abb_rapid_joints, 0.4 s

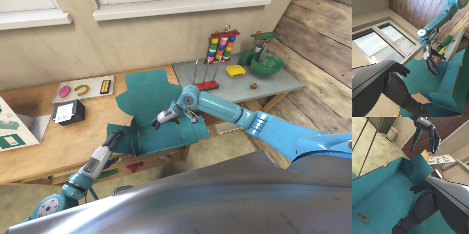R joints 37 29 -53 103 61 -67 -38, 399 -51 77, 10 -2 -99, 4 100 -1, 96, tips 16 -11 123, 21 103 125, 4 106 125. L joints -29 56 -24 137 118 16 -96, 314 157 147, 59 -33 -74, -56 49 -67, 96, tips 15 12 123, 21 -106 124, 4 -106 126. Torso joints 414. Base. Head -15 57. Camera 105 -18 607, 52 -14 -84, -27 -96 0
T_ROB_R: MoveAbsJ [37.2,28.8,-53.5,103.2,60.5,-67.1,-37.7], vmax, fine, tool0;
T_ROB_R: g_MoveTo 96.0;
T_ROB_R: Set_thumb [15.6,-11.4,123.1];
T_ROB_R: Set_index [21.4,103.5,125.0];
T_ROB_R: Set_middle [3.6,106.3,125.2];
T_ROB_L: MoveAbsJ [-28.6,56.0,-24.2,136.8,117.8,15.8,-95.6], vmax, fine, tool0;
T_ROB_L: g_MoveTo 96.0;
T_ROB_L: Set_thumb [15.2,12.1,122.8];
T_ROB_L: Set_index [21.1,-105.8,123.9];
T_ROB_L: Set_middle [3.7,-106.0,125.6];
Set_torso [414.2];
Set_base [0.0,0.0,0.0];
Set_head [-15.4,57.2];

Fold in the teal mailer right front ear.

T_ROB_R: MoveAbsJ [36.3,34.1,-50.7,113.1,61.6,-69.5,-32.4], vmax, fine, tool0;
T_ROB_R: Set_thumb [15.5,-11.8,123.2];
T_ROB_R: Set_index [21.4,105.3,124.3];
T_ROB_R: Set_middle [4.3,106.3,125.3];
T_ROB_L: MoveAbsJ [2.4,66.1,-50.5,138.2,148.3,23.2,-117.4], vmax, fine, tool0;
T_ROB_L: g_MoveTo 95.4;
T_ROB_L: Set_thumb [15.5,12.4,122.9];
T_ROB_L: Set_index [21.0,-105.3,123.7];
Set_base [-0.1,0.0,0.0];
